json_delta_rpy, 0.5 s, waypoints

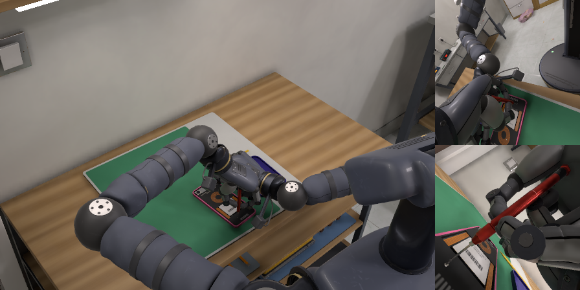R 608 68 836, 73 24 -64, 46 51 73, 0, tips 35 65 102, 20 42 63, 5 40 64, -10 38 59, -22 37 55. L 469 72 852, 5 4 -100, 38 92 5, 0, tips 18 -34 106, 20 -54 108, 7 -46 62, -10 -43 56, -22 -42 51. Base. Camera -283 470 1796, 69 -31 -66, -39 -92 2

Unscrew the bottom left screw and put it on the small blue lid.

{"right": {"position": {"x": 0.2, "y": 0.0, "z": -0.2}, "thumb": {"thumb_x": -0.1, "thumb_y": 0.2, "thumb_z": 0.0}, "index": {"index_x": 0.2, "index_y": -0.5, "index_z": 0.7}, "middle": {"middle_x": 0.0, "middle_y": -0.4, "middle_z": 0.0}, "ring": {"ring_x": 0.0, "ring_y": 0.0, "ring_z": -0.1}, "little": {"little_x": 0.3, "little_y": 0.1, "little_z": 0.2}}, "left": {"position": {"x": 1.5, "y": -0.6, "z": 2.0}, "rotation": {"roll": 0.1, "pitch": -0.2, "yaw": 0.9}, "grip": 0.00, "thumb": {"thumb_x": 0.2, "thumb_y": -5.0, "thumb_z": -2.9}, "index": {"index_x": -0.5, "index_y": 6.7, "index_z": -3.5}, "middle": {"middle_x": 0.0, "middle_y": 0.5, "middle_z": 0.4}, "ring": {"ring_x": -0.1, "ring_y": 0.0, "ring_z": 0.3}, "little": {"little_x": 0.5, "little_y": -0.1, "little_z": 0.9}}}
